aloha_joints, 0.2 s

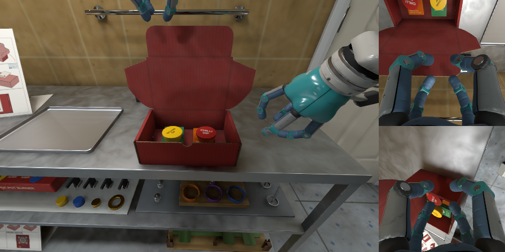R joints 39 47 -47 125 42 -81 -69, 437 -164 878, 45 24 -86, -71 68 -18, 36, tips 0 -24 123, 24 0 123, 0 25 123, -24 0 123. L joints 89 32 -58 86 75 -99 25, 528 67 1068, 29 -1 -96, -68 70 -21, 36, tips 0 25 123, 25 0 123, 0 -24 123, -25 0 123. Torso joints 445. Base. Head 1 34. Camera 165 2 1056, 82 2 -57, 2 -100 0
[1.553, 0.553, -1.014, 1.508, 1.311, -1.728, 0.432, 0.29, 0.000, 0.025, 0.123, 0.025, 0.000, 0.123, 0.000, -0.024, 0.123, -0.025, 0.000, 0.123, 0.674, 0.825, -0.812, 2.189, 0.729, -1.418, -1.198, 0.28, 0.000, -0.024, 0.123, 0.024, 0.000, 0.123, 0.000, 0.025, 0.123, -0.024, 0.000, 0.123, 0.445, 0.000, 0.000, 0.000, 0.020, 0.600]

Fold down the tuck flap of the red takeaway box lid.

[1.620, 0.424, -1.029, 1.252, 1.288, -1.685, 0.321, 0.29, 0.000, 0.025, 0.123, 0.024, 0.000, 0.123, 0.000, -0.024, 0.123, -0.024, 0.000, 0.123, 0.723, 0.727, -0.860, 2.101, 0.684, -1.423, -1.186, 0.28, 0.000, -0.025, 0.123, 0.024, 0.000, 0.123, 0.000, 0.025, 0.123, -0.024, 0.000, 0.123, 0.445, 0.000, 0.000, 0.000, 0.021, 0.600]
